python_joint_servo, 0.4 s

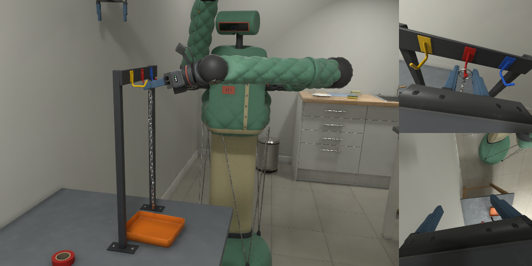R joints 134 -14 65 115 36 97 65, 271 -598 728, 0 0 -100, 0 100 0, 110. L joints 98 14 -92 77 -21 38 -66, 850 -286 492, -11 -96 -27, -99 11 0, 30. Torso joints 696. Camera 1911 -28 614, -97 -9 -24, -10 100 3
right.servo_j([2.344, -0.252, 1.140, 2.013, 0.628, 1.698, 1.141])
right.gripper.move(0.110)
left.servo_j([1.710, 0.251, -1.608, 1.345, -0.365, 0.656, -1.157])
left.gripper.move(0.030)
torso.move(0.696)

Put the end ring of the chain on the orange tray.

right.servo_j([2.346, -0.251, 1.138, 2.009, 0.626, 1.701, 1.142])
left.servo_j([1.841, 0.243, -1.724, 1.333, -0.383, 0.715, -1.063])
left.gripper.move(0.024)
torso.move(0.693)
